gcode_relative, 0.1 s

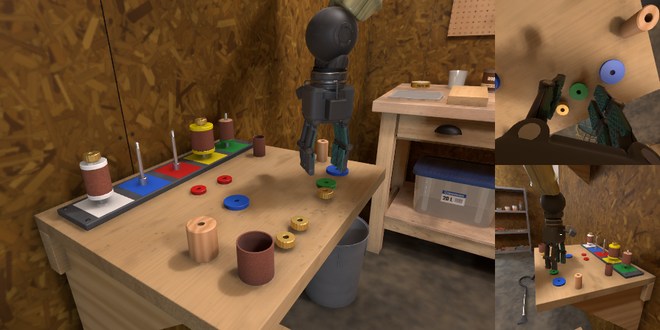R 603 -395 931, 1 -1 -100, -94 -35 -1, 53. Base. Camera 631 208 1165, 19 -91 -37, -98 -19 -4

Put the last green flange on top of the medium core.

G91 G1 X-1.1 Y1.0 Z-1.3
